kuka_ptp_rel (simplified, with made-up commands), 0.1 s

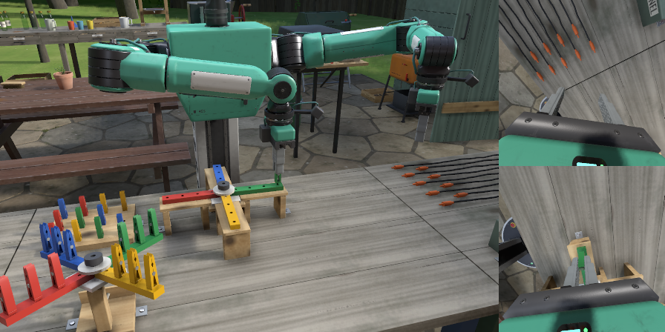R joints 100 10 -99 92 -80 82 -7, 542 64 140, 0 0 -100, 100 -3 0, 11. L joints 116 71 -111 101 -81 92 -99, 544 459 195, 0 0 -100, 78 -63 0, 68. Torso joints 571. Base. Camera 1353 -202 566, -87 21 -44, 24 97 -1

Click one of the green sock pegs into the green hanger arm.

R: PTP_REL {A1 -0.58, A2 -0.09, A3 -0.40, A4 -0.06, A5 -0.56, A6 -0.48, A7 0.05}
R: GRIP(0.0)
L: PTP_REL {A1 -0.04, A2 -0.06, A3 -0.01, A4 -0.09, A5 0.01, A6 -0.03, A7 -0.04}
